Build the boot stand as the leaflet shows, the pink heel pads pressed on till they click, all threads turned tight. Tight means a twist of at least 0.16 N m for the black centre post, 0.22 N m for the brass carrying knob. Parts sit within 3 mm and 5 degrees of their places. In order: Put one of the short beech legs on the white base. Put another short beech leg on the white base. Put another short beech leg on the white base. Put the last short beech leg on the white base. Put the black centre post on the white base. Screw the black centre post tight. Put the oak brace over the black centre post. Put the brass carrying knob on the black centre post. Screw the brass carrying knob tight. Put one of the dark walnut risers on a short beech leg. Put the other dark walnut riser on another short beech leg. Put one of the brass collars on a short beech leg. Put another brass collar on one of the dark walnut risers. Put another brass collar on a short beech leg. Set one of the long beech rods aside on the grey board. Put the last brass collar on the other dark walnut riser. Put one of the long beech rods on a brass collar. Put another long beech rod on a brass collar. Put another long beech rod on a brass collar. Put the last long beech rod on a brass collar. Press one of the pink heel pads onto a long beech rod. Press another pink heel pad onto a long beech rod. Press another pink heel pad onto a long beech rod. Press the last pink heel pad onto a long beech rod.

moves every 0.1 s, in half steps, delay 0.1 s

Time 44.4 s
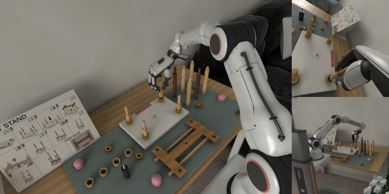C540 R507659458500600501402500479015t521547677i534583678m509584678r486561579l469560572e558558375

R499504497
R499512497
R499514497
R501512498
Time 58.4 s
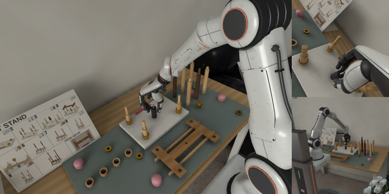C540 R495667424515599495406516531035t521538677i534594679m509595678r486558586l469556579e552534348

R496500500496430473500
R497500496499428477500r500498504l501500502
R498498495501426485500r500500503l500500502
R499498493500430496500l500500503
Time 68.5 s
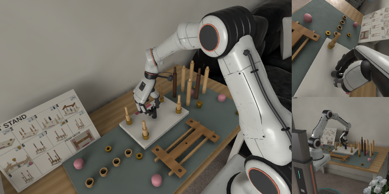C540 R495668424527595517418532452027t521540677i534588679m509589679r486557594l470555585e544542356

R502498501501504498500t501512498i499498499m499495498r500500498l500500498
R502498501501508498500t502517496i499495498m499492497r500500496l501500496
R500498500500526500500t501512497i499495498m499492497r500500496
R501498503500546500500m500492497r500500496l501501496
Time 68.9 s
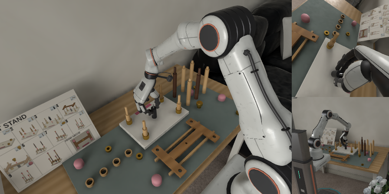C540 R495668424529595515416532457025t521543677i534588678m509590679r486557591l470555582e544542355

R500498504500564500500t501512497r500500496l501501496
R502498505502580501500t501514497i499494499m500491497r500500496
R503498504503582499500t501515496m500490496r500501496l500501497
R503498504503578499500t501516496i499493498r500501496l500501497
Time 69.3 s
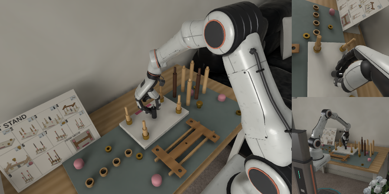C540 R495668424532595495406532512025t521543677i534588678m509590679r486557585l470557577e547539352

R503500504503572499500r499501496l500501497
R505498503503568499500r499501497l500501497
R505498503501564498500
R504498500501562498500r500502498l500501498
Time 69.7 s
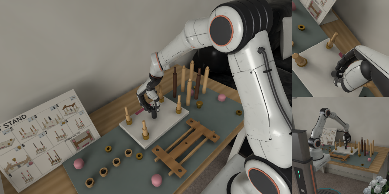C540 R495668425526595481422532554024t521544677i534588678m509590679r486558581l469558574e548537349

R504498500501560498500
R506498501501560498500
R506498501502560496500r499502499
R505498498500558496500
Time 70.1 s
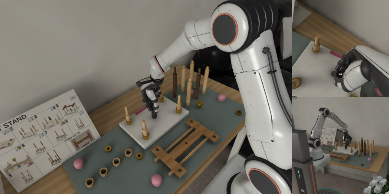C540 R495668425512595471460531586024t521544677i534588678m509590679r486560580l469559572e548534345

R507498499499560497500
R507498499499564497500
R508498498499566497500
R506500497499570497500
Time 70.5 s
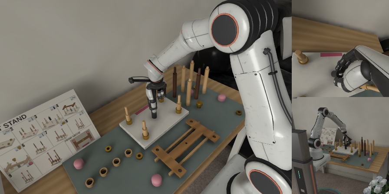C540 R495668425497595468505532595024t521544677i534588678m509590679r485561579l469559572e546534344

R507500495498580499500
R507498495498588499500
R508500493496596498500
R506500492496604498500
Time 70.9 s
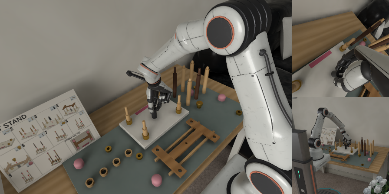C540 R496668425477595477563533571024t521544677i534588678m509590679r485561579l469559572e543535344

R505498491496606498500
R505498491498606499500
R503500490497606501500
R501498489496606503500
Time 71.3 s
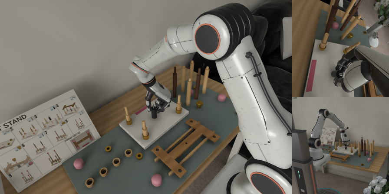C540 R496668424467595501595533501024t521543677i534588678m509590679r485561579l469559572e538540348

R498498490496606503500
R498498490497608501500
R496498491499608502500
R495498493498604504500
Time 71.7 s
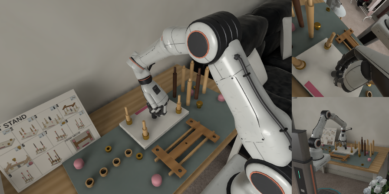C540 R496668424479595525564532430024t521543677i534588678m509590678r485561579l469559572e536545354

R496498495498580504500
R499498497500552504500
R499498497500528504500
R501498498
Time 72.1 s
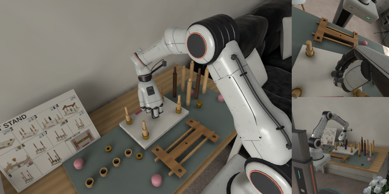C540 R495668424491595531528532410024t521543677i534588678m509590678r485561579l469559572e537547356

hold
hold
R502498496502496501500t500509498i499496499m500494498
R502498496502492501500t500502500i500499500m500499500
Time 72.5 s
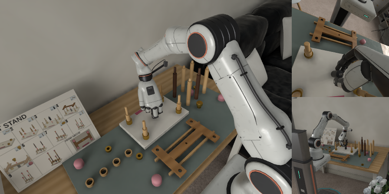C540 R495668424491595531526532409024t521543677i534588678m509589678r485561579l469559572e537547357

R501498498502484501500t500499500i500501500m500501500
R503498499502472501500t500499500i500502500m500502500
R504498500502450501500t499499500i500502500m500503500
R505498503502428501500t499499499i500503500m500504500
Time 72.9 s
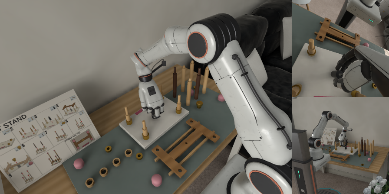C540 R495668424486595529540533414029t522540677i534590678m509591678r485561579l469559572e537546356

R507500504500410500500t499497499i500503500m500504500
R508500506501398498500
R505498507503392499500r500499501l500499501
R503496506503394499500t501500500i500501500r501498506l500498505
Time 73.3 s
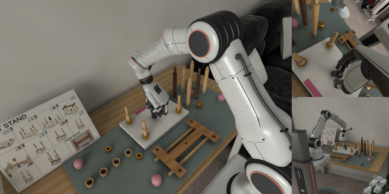C540 R496668424468594510589534468035t521538676i534593678m509595679r485561580l469559572e537542351

R502496508501392498500i499501500r501498505l501496506
R500498509501394498500t500501500m500499499r501498508l501498507
R498498508503392499500t500501500r499500505
R499498506502392501500r499500505l501500503
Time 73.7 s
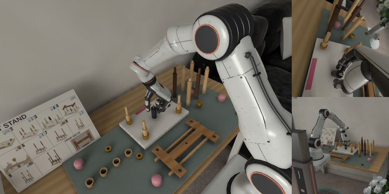C540 R495668424470594484584534542034t521538676i534594678m509594678r486558588l469556580e540538347

R497496505502394501500r499500503l501500502
R495496504504396502500r500500503l501500502
R496496503504406502500r500500502l500500503
R497496501504414500500r500499502
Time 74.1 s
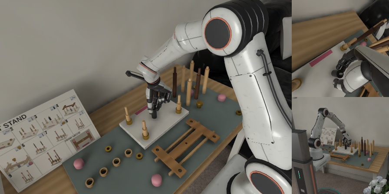C540 R495668424489594468531534589034t521539676i533594678m509594678r486558592l470555583e544535344

R497498501504422502500
R497498501501430503500r500499501
R497496501502434501500
R498496499504436502500l501500500
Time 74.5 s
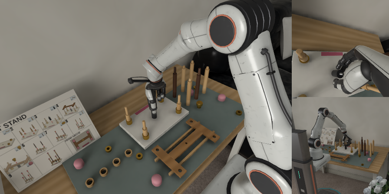C540 R495668425508594467481533592034t521539676i533594678m509594678r486557593l469555584e546535345

R499496497503436504500
R498496499501436503500
R498496499501438503500
R499498497501438503500
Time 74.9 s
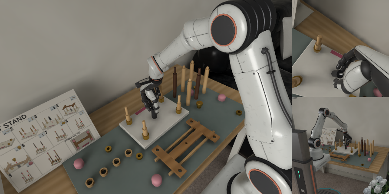C540 R495668424521594475440533573034t521539676i533594678m509594678r486557594l470555584e547535347

R500498496501436503500
R499498497499436502500
R502500496499434502500
R502498496499428502500
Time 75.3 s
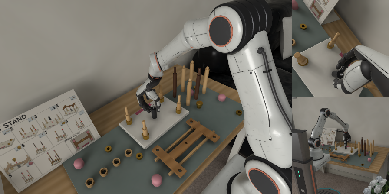C540 R495668424530595488413533536034t521539676i533594678m509594678r486557594l470555584e547537350

R503498495499424502500
R502498496502418501500
R503500495500412500500
R503500495499418502500
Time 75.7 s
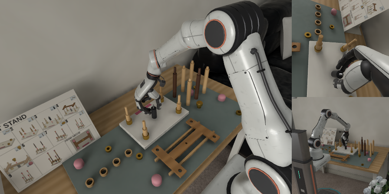C540 R495668424532595508408533479034t521539676i533594678m509594678r486557594l470555584e545540354

R505500496499436502500
R504500497498458499500
hold
hold
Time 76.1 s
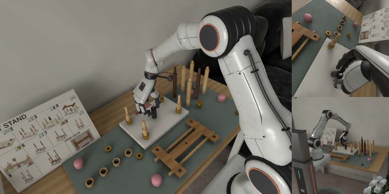C540 R495668424527595518420532450034t521539676i533594678m509594678r486557594l470555584e544542355

R504498500500500500500
hold
hold
R500498500
Rt500501500i500499500m500499500
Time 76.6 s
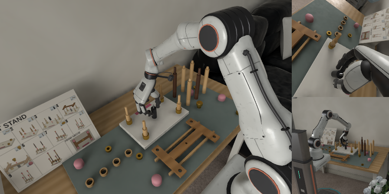C540 R495668424527595517420532450034t521539676i533594678m509594678r486557594l470555584e544543356

Rt500504500i500495500m500496500
Rt500504500
R501498498500502500500t500504500i500495500m500496500
R501498498500504500500t500499500i500499500m500496500
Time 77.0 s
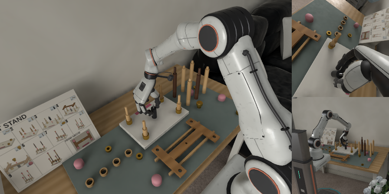C540 R495668424527595517420532450028t522541677i534590678m509591678r486557594l470555584e544543356

Rt500501500m499500500
R503498499500502500500t500506499i500497499m500499499r500500499l500500499
R502498501500504500500t501512497i499495498m500497498r500500496l501500496
R500498500502506501500m500496498
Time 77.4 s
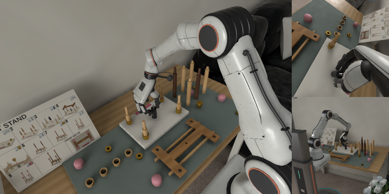C540 R495668424528595517419532452026t521542677i534589678m509590678r486557593l470555584e544543356

R500498500502520501500i499494498m499494498r500500496l501501496
R499498502500542500500t501511498i499494499r500500496l501501496
R500498504500562500500t501511497r500501496
R500498504500578500500t502513497i499494499m500494498r500501496l500501497
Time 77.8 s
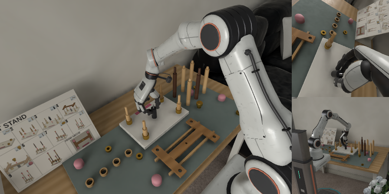C540 R495668424531595509410532472025t521542676i534588678m508589677r486557587l470556578e545541354

R502498505503582499500t502515496i499493498m500493498r500501496l500501497
R503498504503578499500r500501496l500501497
R503498504503574499500r500501496l500501497
R504498502503570499500
